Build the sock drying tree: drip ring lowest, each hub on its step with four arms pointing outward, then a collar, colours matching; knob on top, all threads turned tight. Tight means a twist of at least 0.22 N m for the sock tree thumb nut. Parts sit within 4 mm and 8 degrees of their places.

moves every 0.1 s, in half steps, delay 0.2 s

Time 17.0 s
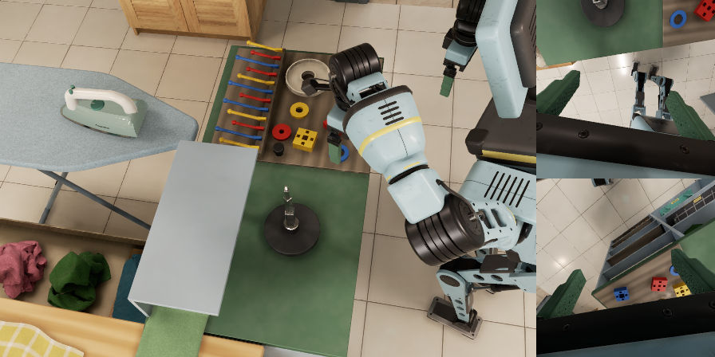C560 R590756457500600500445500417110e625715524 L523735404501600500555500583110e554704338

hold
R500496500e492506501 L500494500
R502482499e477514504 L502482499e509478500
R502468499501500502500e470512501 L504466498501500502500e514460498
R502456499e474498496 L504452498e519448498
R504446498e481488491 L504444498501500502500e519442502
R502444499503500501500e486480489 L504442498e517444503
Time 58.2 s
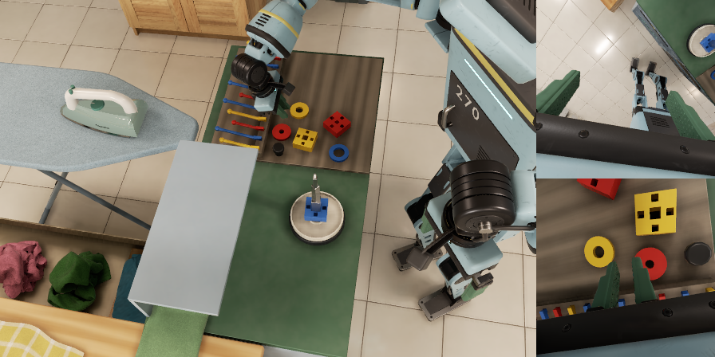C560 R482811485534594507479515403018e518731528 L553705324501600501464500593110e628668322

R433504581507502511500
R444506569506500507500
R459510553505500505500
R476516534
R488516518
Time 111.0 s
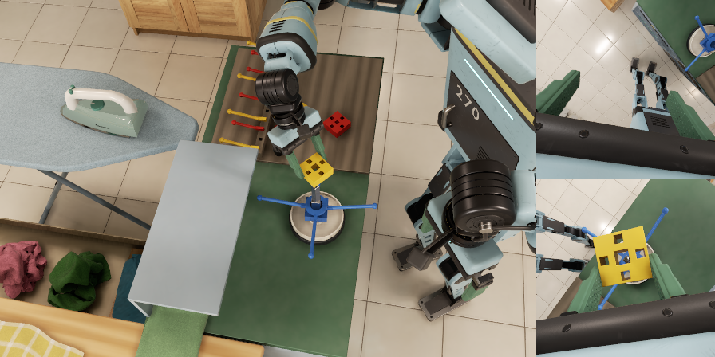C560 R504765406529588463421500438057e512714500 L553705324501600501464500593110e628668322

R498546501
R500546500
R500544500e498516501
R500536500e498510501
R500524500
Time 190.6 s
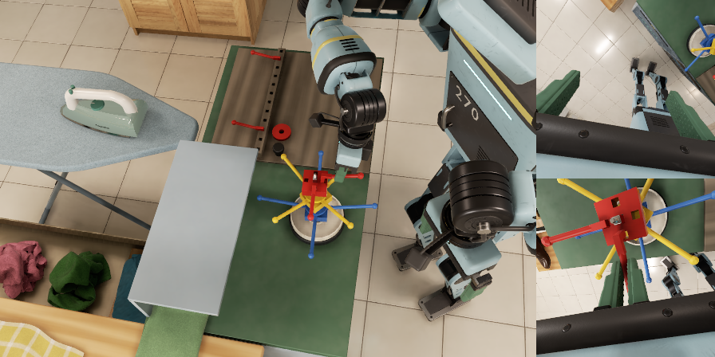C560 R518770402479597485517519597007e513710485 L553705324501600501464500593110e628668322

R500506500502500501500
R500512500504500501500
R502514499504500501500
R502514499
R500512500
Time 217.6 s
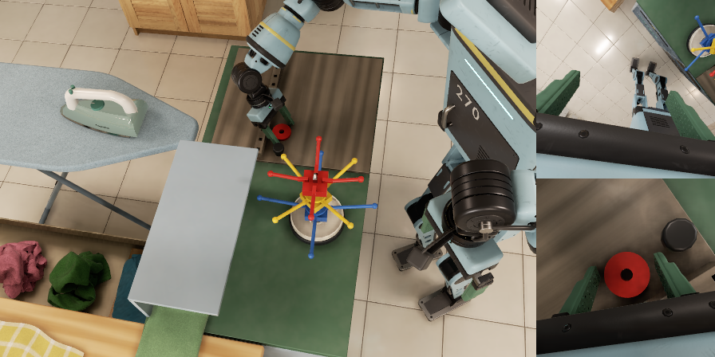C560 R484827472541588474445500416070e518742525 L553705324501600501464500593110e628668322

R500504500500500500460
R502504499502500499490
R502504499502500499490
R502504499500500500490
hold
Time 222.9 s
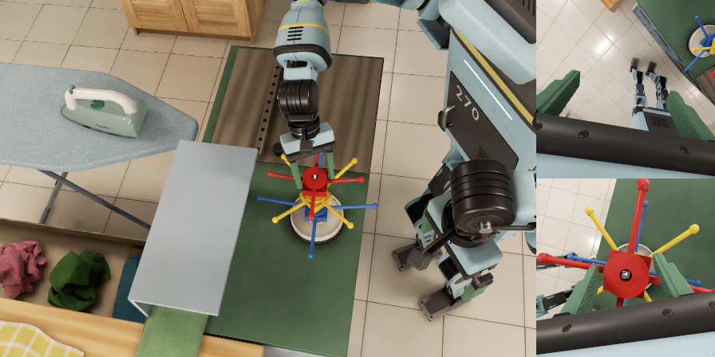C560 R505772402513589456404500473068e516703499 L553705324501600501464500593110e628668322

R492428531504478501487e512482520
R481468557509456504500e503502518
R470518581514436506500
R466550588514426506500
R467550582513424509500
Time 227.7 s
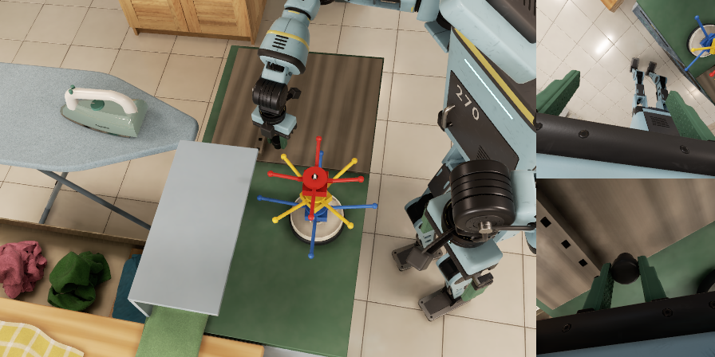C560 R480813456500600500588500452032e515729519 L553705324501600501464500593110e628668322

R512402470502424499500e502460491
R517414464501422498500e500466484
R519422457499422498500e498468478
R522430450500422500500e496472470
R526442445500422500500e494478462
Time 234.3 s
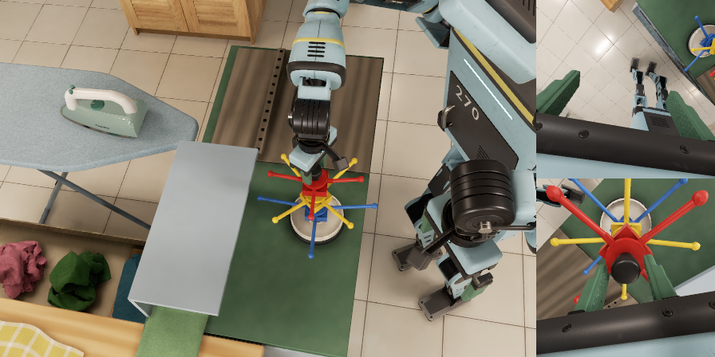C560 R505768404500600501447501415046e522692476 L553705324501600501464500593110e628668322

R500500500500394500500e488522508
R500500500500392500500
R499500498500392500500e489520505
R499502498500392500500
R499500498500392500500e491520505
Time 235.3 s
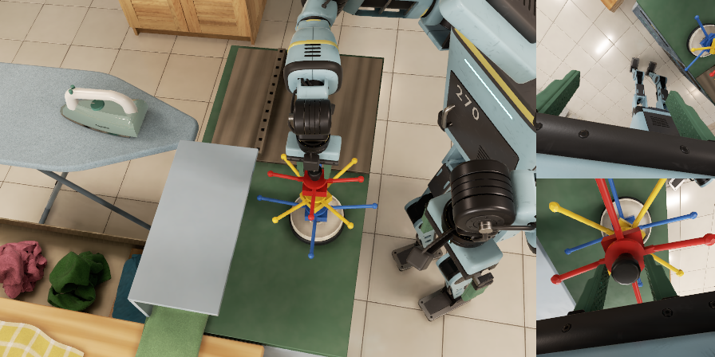C560 R505768403499600500600501502046e516705480 L553705324501600501464500593110e628667322

R500500500500392500500
R502498499500392500500
R502500501500394500500e497512503
R500500500500394500500
R500500500500392500500
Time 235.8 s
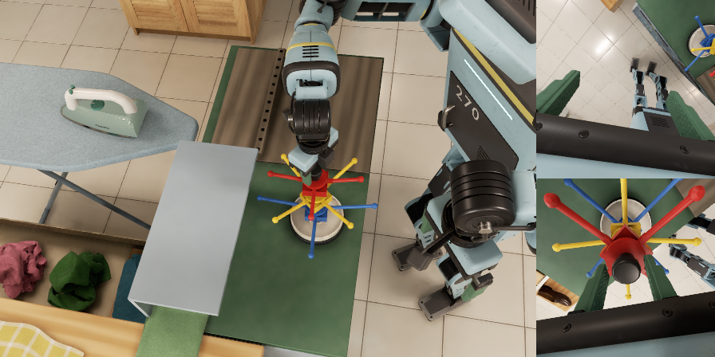C560 R505768403500600500559500581046e514709480 L553705324501600501464500593110e628668322

R502502499500392500500e497512503
R501502502498392501500
R501500502498392501500
R501500502500392500500e498510501
R500500500500418500460
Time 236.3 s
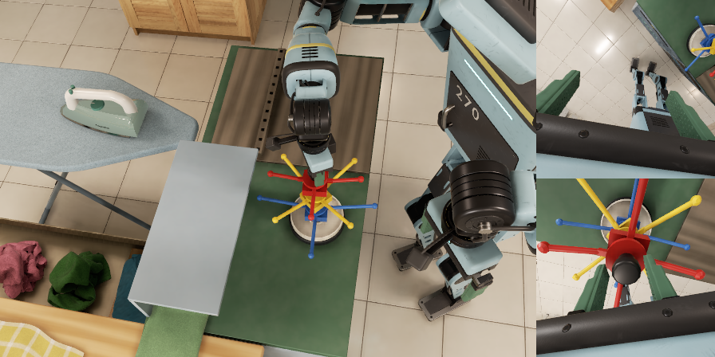C560 R505768404501600500452500588046e513714481 L553705324501600501464500593110e628668322

R500500500500460500460
R500500500500490500460
hold
R500500500500526500500
R501500498500572500500e502490499
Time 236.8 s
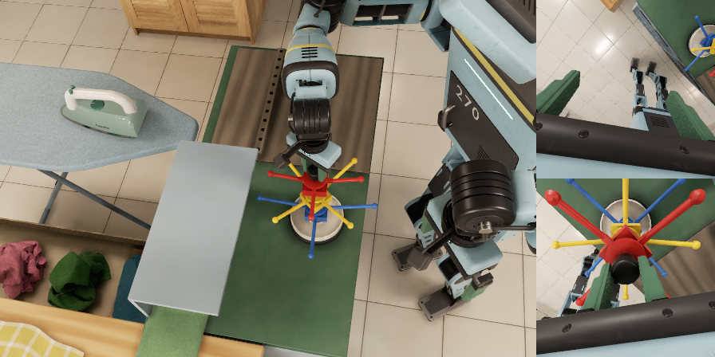C560 R505768404500600500423500564032e513715481 L553705324501600501464500593110e628668322

R501500498500602500500
R499500498500612500500e504486499
R499500498500612500500
R499500498500612500500e506484498
R499500498500612500500
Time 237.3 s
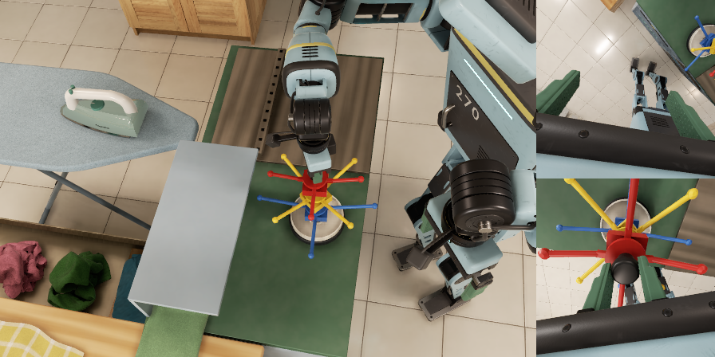C560 R505768404500600500490500599032e513713481 L553705324501600501464500593110e628668322

R499500498500612500500e505482496
R499500498500614500500
R498500499500614500500e505482496
R498500499500612500500
R498500499500612500500e507480496
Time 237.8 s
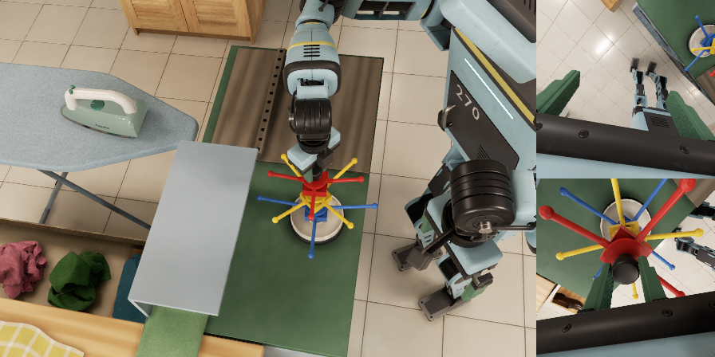C560 R505768404500600500582500557032e514708480 L553705324501600501464500593110e628668322

R498500499500612500500
R498500499500612500500e507480496
R498500501500612500500
R498500501500614500500e509478495
R498500501500614500500
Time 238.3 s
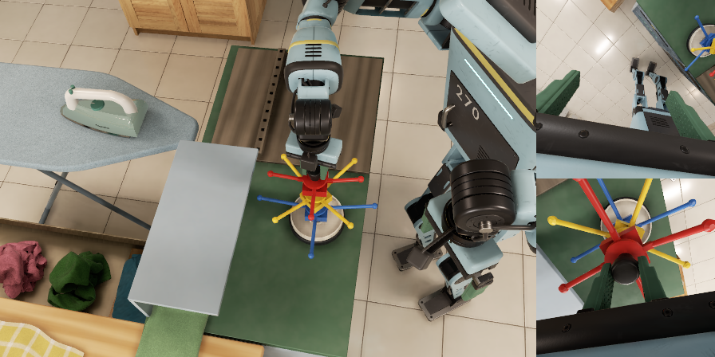C560 R505768404499600501584501446032e516702479 L553705324501600501464500593110e628668322

R498500501500612500500e512476492
R498500501500612500500
R498500501500612500500e513476494
R501500502500612500500
R501500502500612500500e514474492
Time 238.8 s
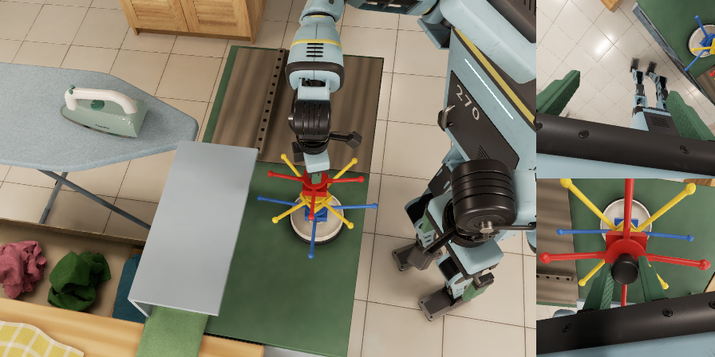C560 R505768404500600501493501400032e520696477 L553705324501600501464500593110e628668322

R501500502500612500500
R501500502500612500500e519472486
R500500500500614500500
R502500499500614500500
R502498499500586500500e517478487
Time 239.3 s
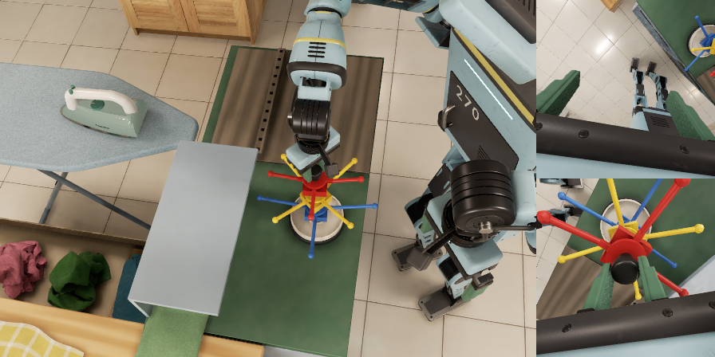C560 R505768404501600501414501448032e523690475 L553705324501600501464500593110e628668322

R502498499500540500500
R500498500502510499500
hold
R500498500500500500500
hold
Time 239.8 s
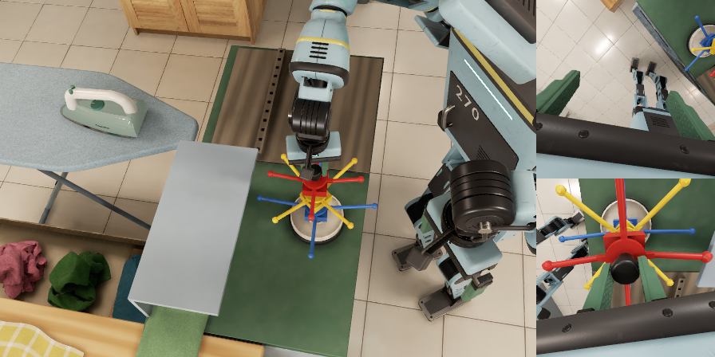C560 R505768404501600501400501497032e526686473 L553705324501600501464500593110e628668322

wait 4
R502496499
hold
hold
hold
R502496499500500500514
hold
hold
R501502502
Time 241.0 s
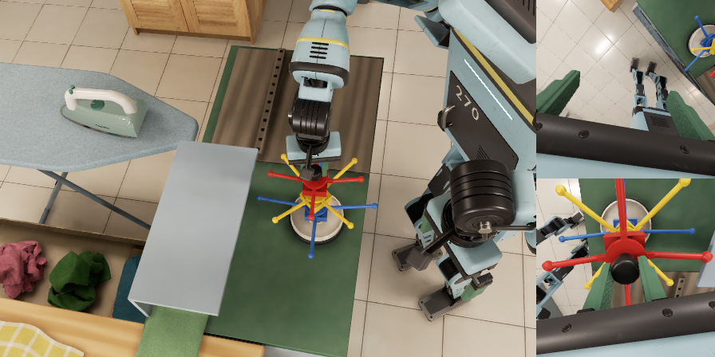C560 R505768404501600501400501497040e527686473 L553705324501600501464500593110e628668322

R499504502500492500500
R498502501500452500500
R498502501500410500500e482522511
R498500501500392500500
R500500500500388500500
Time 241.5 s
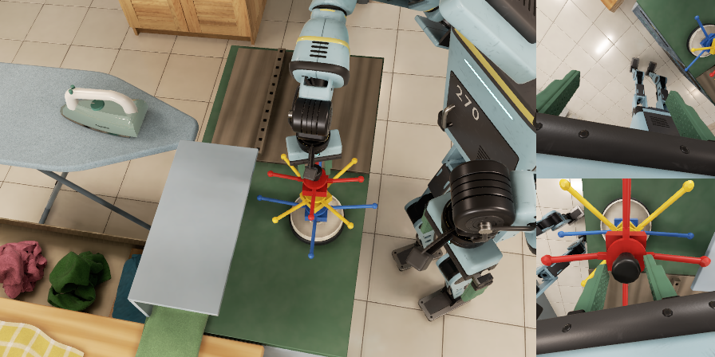C560 R505768404501600501404501472046e524689474 L553705324501600501464500593110e628668322

R500500500500388500500e484524511
R498500501500388500500
R499500498500388500500
R499502498500388500500e487524506
R498500499500388500500
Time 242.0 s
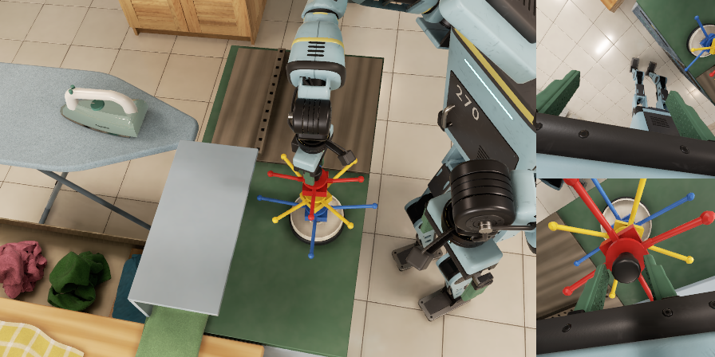C560 R505768404500600501468501405046e521694477 L553705324501600501464500593110e628668322

R500498500500388500500e489520507
R500500500500388500500
R499500498500386500500e491520505
R499500498500386500500
R501500498500388500500e493518504
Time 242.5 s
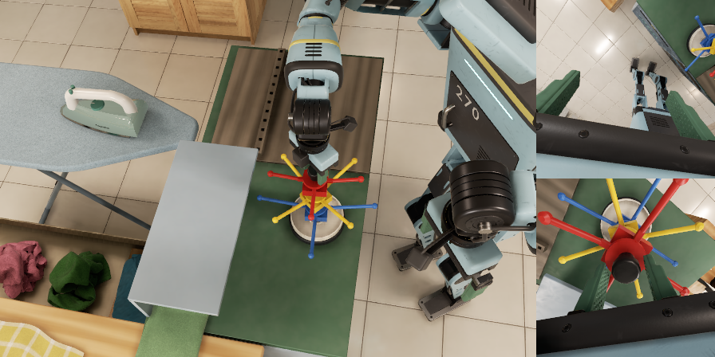C560 R505768404500600501567501426046e517701479 L553705324501600501464500593110e628668322

R502502499500388500500
R502500499500388500500e495516504
R501500502500388500500
R500498500500388500500
R502502499500388500500e494516502
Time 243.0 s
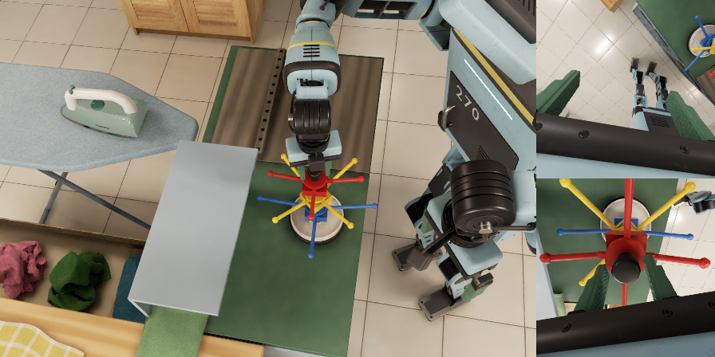C560 R505768403500600500594500534046e515707480 L553705324501600501464500593110e628668322

R502500499498386501500
R501500502501386502500e497512503
R501500502500388500500
R502500499500388500500e498512501
R500502500500388500500
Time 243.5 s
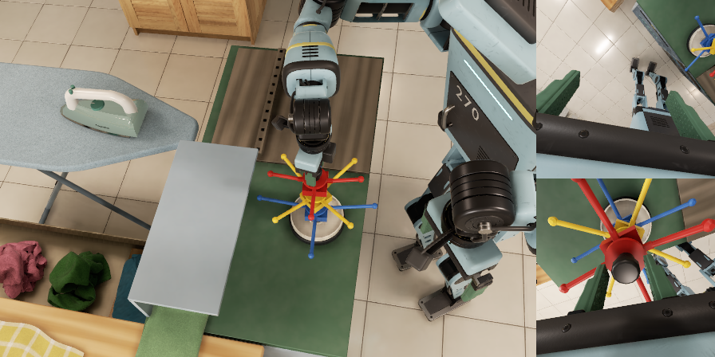C560 R505768404500600500525500597046e513711481 L553705324501600501464500593110e628668322

R500498500500388500500e498510501
R501500502500396500460
R501500502500434500460
R500500500500476500460
R499500498498496501467
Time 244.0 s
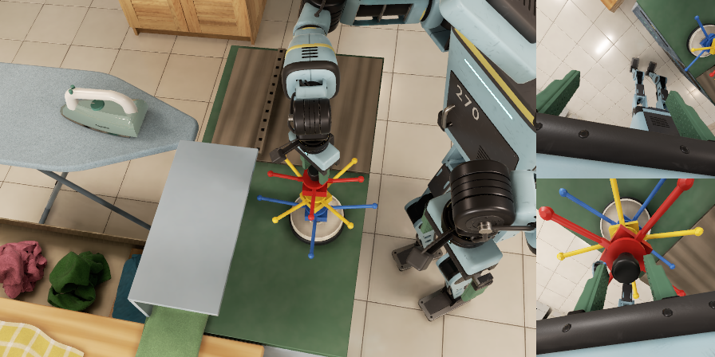C560 R505768404500600501429500571046e513715481 L553705324501600501464500593110e628668322

R499500498498508501500
R499500498500548500500e502490499
R499500498500590500500
R499500496500610500500e504486499
R499500496500614500500
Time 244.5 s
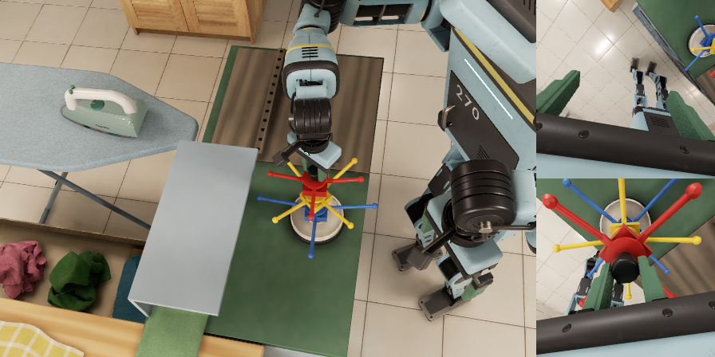C560 R505768404500600501439500580032e513714481 L553705324501600501464500593110e628668322

R497500497500614500500e504484499
R498500499500614500500
R498500499500612500500e504484499
R498500499500612500500
R498500499500612500500e506482498
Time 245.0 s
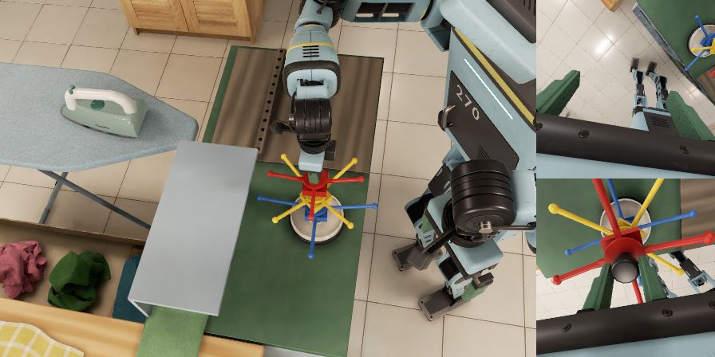C560 R505768404500600500531500595032e513711480 L553705324501600501464500593110e628668322

R496500499500614500500
R496500501500614500500e508480498
R496500501500612500500
R498500501500612500500
R499500502500612500500e507478496
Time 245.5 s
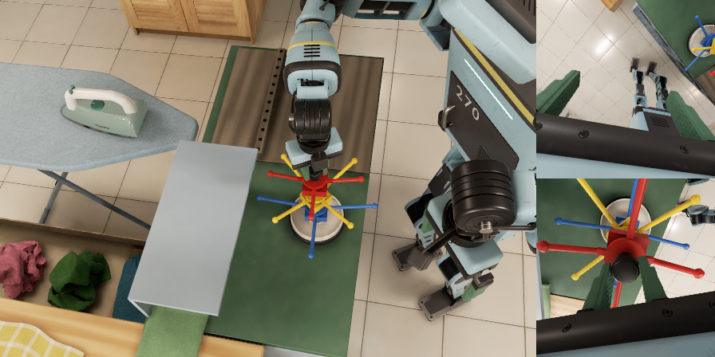C560 R505768403500600500598500519032e515706480 L553705324501600501464500593110e628668322

R499500502500612500500
R499500502500614500500e509478495
R499500502500612500500
R501500502500612500500e512476492
R501500502500612500500
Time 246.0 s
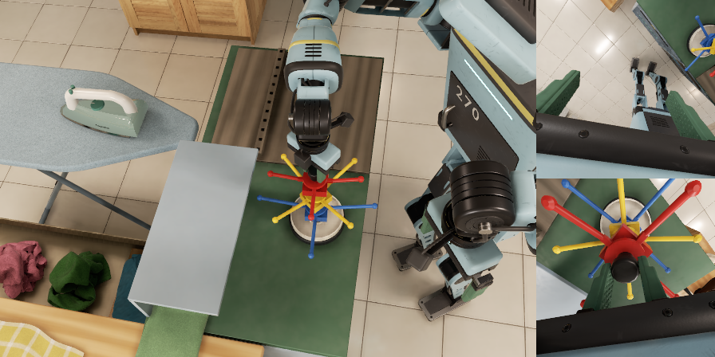C560 R505768404499600501555501417032e518700479 L553705324501600501464500593110e628668322

R501500502500612500500e512474492
R502500501500612500500
R502500501500612500500e516474491
R502498501500612500500
R502498501500614500500e519472486
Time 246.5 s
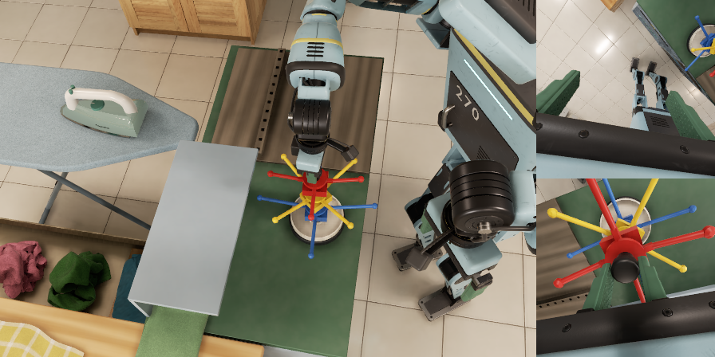C560 R504768404500600501463501407032e520695477 L553705324501600501464500593110e627668322

R504498499500614500500
R504498499500604500500e519474486
R502498499500564500500
R502498499500522500500
hold
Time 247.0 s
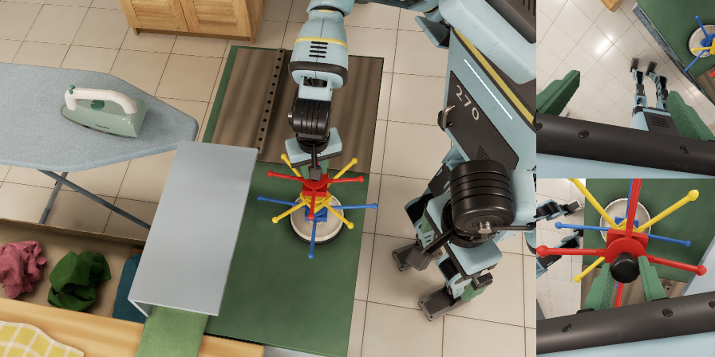C560 R505768404500600501401500485032e525687474 L553705324501600501464500593110e628668322

hold
R502498499500500500514
hold
hold
hold
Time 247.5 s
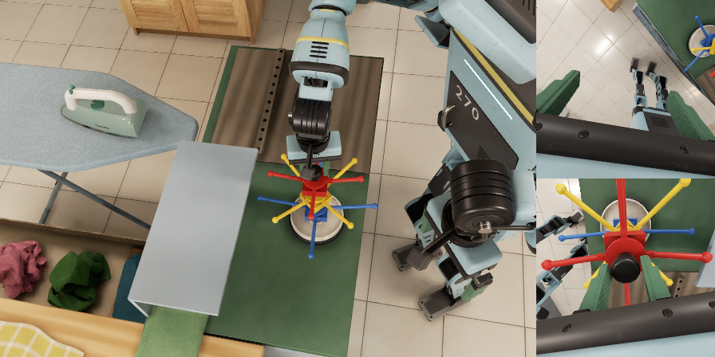C560 R505768404500600501400500496046e526687473 L553705324501600501464500593110e628668322

R498502501499476498500
R498502501500432500500e488516508
R498502501500404500500
R500500500500396500500
R498500501500396500500e484524511
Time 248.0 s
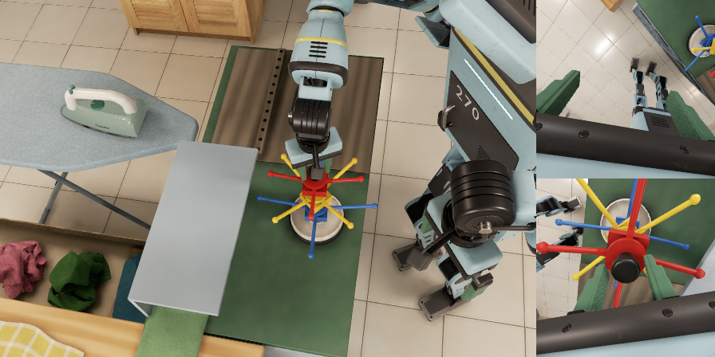C560 R505768404500600501407501463046e525688474 L553705324501600501464500593110e628668322

R498500499500394500500
R499500498500394500500e488522508
R500502500500394500500
R500500500500394500500
R500502500500396500500e489520505
